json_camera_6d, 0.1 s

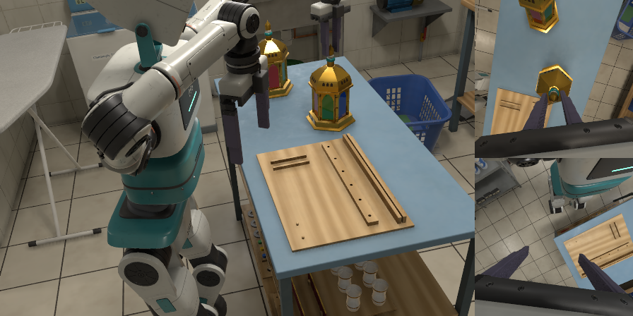R 28 -39 1050, 10 81 58, 43 -56 71, 128. L 311 -361 1666, 11 81 58, 83 -39 40, 33. Base. Camera 982, -10 -81 -58
{"right": {"position": [0.028, -0.039, 1.050], "rotation": [-0.898, -0.177, 0.403, 0.428, -0.562, 0.708], "gripper": 0.128}, "left": {"position": [0.311, -0.361, 1.666], "rotation": [-0.550, -0.437, 0.712, 0.829, -0.393, 0.399], "gripper": 0.033}, "base": [0.000, 0.000, 0.000]}

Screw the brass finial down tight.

{"right": {"position": [0.028, -0.039, 1.050], "rotation": [-0.898, -0.177, 0.403, 0.428, -0.562, 0.708], "gripper": 0.128}, "left": {"position": [0.311, -0.361, 1.666], "rotation": [-0.549, -0.438, 0.712, 0.829, -0.393, 0.398], "gripper": 0.028}, "base": [0.000, 0.000, 0.000]}
